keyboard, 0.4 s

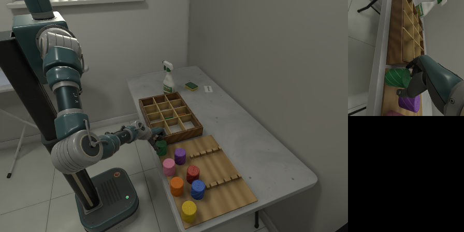R -76 741 680, 43 90 -8, 21 -1 98, 46, tips 15 5 124, 15 88 125, 6 44 74, -10 40 66, -21 39 59. Base. Camera 815, 0 63 78, 100 0 0

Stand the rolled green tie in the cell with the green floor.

> a1 f4 index 1 1 0
